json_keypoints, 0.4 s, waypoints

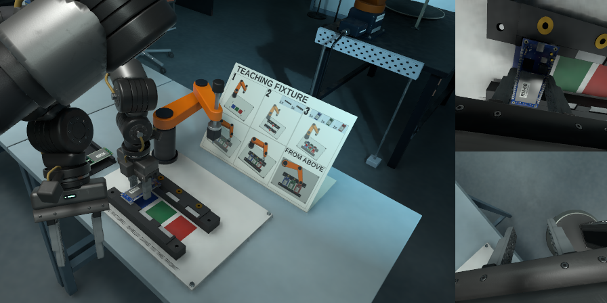R 307 -165 219, -3 -50 -87, -100 6 0, 50. L 466 137 37, 2 -5 -100, 45 -89 5, 44. Base. Camera 338 -586 758, 36 70 -62, 92 -39 10
{"right": {"points": [311.2, -105.1, 322.6, 342.1, -167.3, 218.7, 272.3, -162.8, 218.8]}, "left": {"points": [464.6, 142.3, 156.6, 480.7, 108.2, 38.2, 452.1, 165.3, 35.2]}, "base": [0.0, 0.0, 0.000]}

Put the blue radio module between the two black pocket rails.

{"right": {"points": [310.8, -104.6, 322.9, 342.0, -166.3, 218.8, 272.2, -162.5, 219.1]}, "left": {"points": [467.6, 145.5, 150.5, 482.0, 114.9, 32.5, 459.0, 160.9, 29.0]}, "base": [0.0, 0.0, -0.001]}
